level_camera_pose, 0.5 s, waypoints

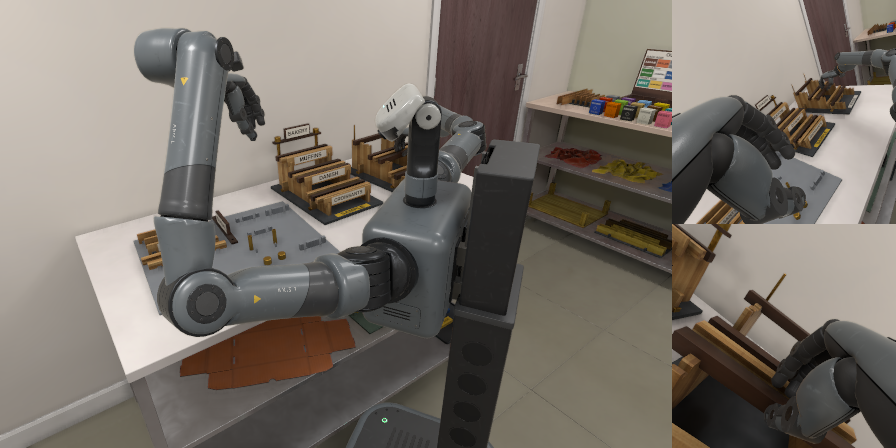R 252 608 1719, -30 92 26, -62 -40 67, 17, tips 17 30 124, 25 64 125, 6 64 125, -14 62 121. L -163 232 816, 33 92 23, -4 25 -97, 29, tips 17 -24 123, 26 -70 125, 6 -70 124, -15 -70 121. Base. Camera 728, -1 48 88, 100 3 0
R563652680470592526438460567017t500500500i500500500m500500500r500500500 L459558454533592523496525403029t500500500i500500500m500500500r500500500 B500500500

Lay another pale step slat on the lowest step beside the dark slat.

R563649679469591526438460567018t500499500i500499500m500501500r500502500 Li500501500
